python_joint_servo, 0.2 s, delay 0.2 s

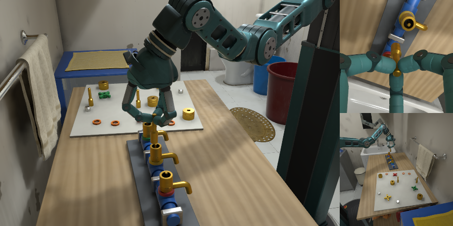R joints -13 66 56 -23 -89 -149, 695 100 186, -1 -1 -100, -91 41 0, 5, tips 0 -10 135, 10 6 135, -10 6 135. Torso joints 617. Base. Camera 968 602 504, -47 -75 -46, -85 53 0
arm.servo_j([-0.233, 1.160, 0.975, -0.405, -1.553, -2.608])
arm.gripper.move(0.005)
arm.move_thumb(0.000, -0.010, 0.135)
arm.move_index(0.010, 0.006, 0.135)
arm.move_middle(-0.010, 0.006, 0.135)
torso.move(0.617)
base.move(0.000, 0.000, 0.000)

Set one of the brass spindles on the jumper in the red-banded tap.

arm.servo_j([-0.331, 1.279, 0.645, -0.429, -1.372, -2.481])
arm.gripper.move(0.000)
arm.move_thumb(0.000, -0.003, 0.130)
arm.move_index(-0.001, 0.000, 0.127)
arm.move_middle(0.001, 0.000, 0.127)
